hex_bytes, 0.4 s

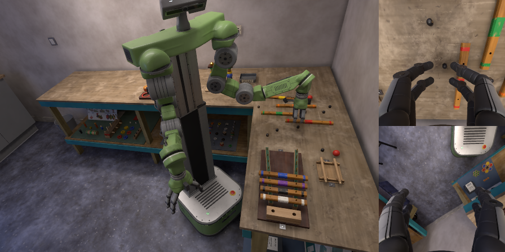R -145 810 541, 0 100 0, 80 0 60, 126, tips 18 -74 147, 18 74 147, -18 74 147, -18 -74 147. L 495 877 1038, 0 100 -1, 30 1 95, 32, tips 18 24 147, 18 -25 147, -18 -24 147, -18 24 146. Base. Camera 955, -10 62 78, 99 15 0

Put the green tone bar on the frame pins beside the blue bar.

800800800800800800000800800800800800800800800800800800800A63C06879800800800BE3800800800800800800800800800800800800800800800
